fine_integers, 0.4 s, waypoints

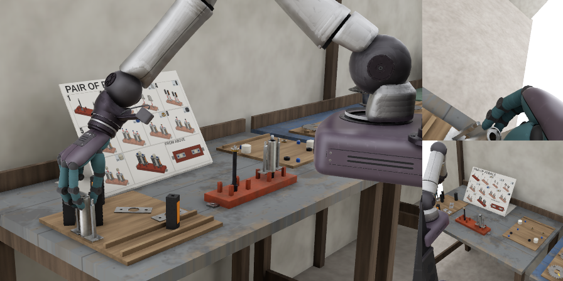R 563 278 885, -1 0 -100, 33 94 0, 17, tips 15 31 124, 24 62 125, 6 64 126, -10 40 60, -21 40 55. Base. Camera -82 1117 1261, 40 -89 -24, -91 -41 1
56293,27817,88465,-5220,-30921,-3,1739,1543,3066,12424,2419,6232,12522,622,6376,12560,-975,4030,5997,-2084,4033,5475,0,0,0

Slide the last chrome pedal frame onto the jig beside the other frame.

56154,27485,94398,-5981,-30782,16,240,1568,3759,12276,2365,5945,12441,613,5943,12416,-979,4074,5826,-2091,4051,5304,0,-7,1
